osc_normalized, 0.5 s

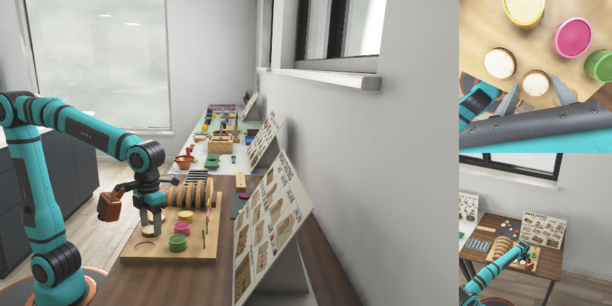R 394 -323 43, 0 0 -100, 40 -92 0, 66. Base. Camera 318 -1196 520, 34 90 -27, 94 -35 1

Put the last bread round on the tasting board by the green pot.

[0.265, 0.084, 0.577, 0.000, 0.004, 0.263, -0.20, 0.000, 0.000, 0.000]
